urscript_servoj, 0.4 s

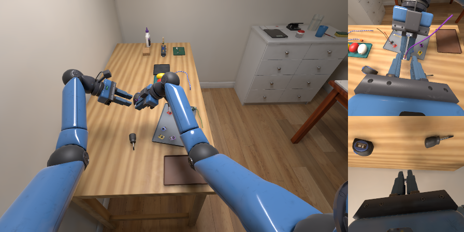R joints -11 47 68 36 -88 -68, 723 43 169, 26 65 -71, -96 15 -22, 11. L joints 4 56 55 55 -104 89, 717 83 215, 3 -79 -61, -96 14 -24, 28. Torso joints 580. Camera 110 -15 707, 69 -13 -72, -18 -98 0
servoj([-0.1913, 0.8269, 1.1881, 0.6309, -1.5303, -1.1821]) # right
rq_move(225) # right
servoj([0.0688, 0.9794, 0.9600, 0.9539, -1.8132, 1.5500]) # left
rq_move(179) # left
set_torso([0.580])

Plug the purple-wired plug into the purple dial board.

servoj([-0.1917, 0.8268, 1.1892, 0.6303, -1.5306, -1.1814]) # right
rq_move(235) # right
servoj([0.0389, 0.9785, 0.9070, 0.9394, -1.7692, 1.5258]) # left
rq_move(207) # left
